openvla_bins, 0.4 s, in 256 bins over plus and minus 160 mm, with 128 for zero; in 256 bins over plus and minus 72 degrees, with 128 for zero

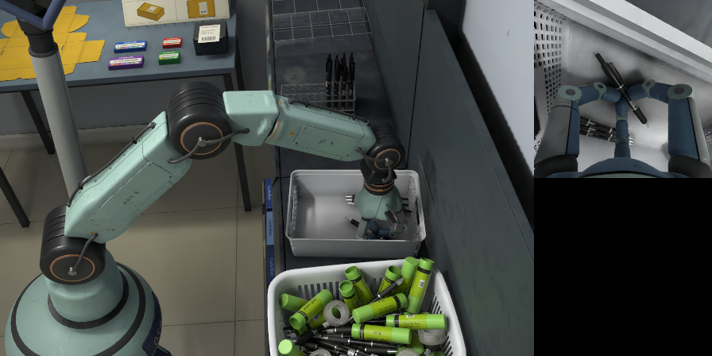R 234 122 1302, 9 72 69, -97 -10 23, 9, tips 0 -13 131, 16 7 131, -7 2 131. Base. Camera 1012, -8 -71 -69

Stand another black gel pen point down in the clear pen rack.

127 118 119 128 128 128 0 128 129 127 127 128 128 130 127 127 128 128 128
